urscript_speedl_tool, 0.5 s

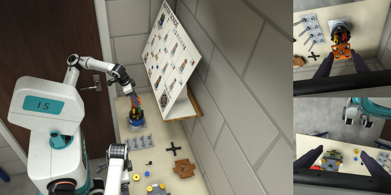R -98 992 436, 0 100 0, -25 0 97, 128. L -58 1023 969, 33 94 7, -21 0 98, 57. Base. Camera 1254, 0 72 70, 100 -1 0

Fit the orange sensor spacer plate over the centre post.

speedl(in_tool([0.000, 0.000, 0.000, 0.00, 0.00, 0.00]), a=5) # right
rq_move(0) # right
speedl(in_tool([0.018, -0.001, 0.047, 0.00, 0.00, 0.00]), a=5) # left
rq_move(161) # left
set_base([0.000, 0.000, 0.000])
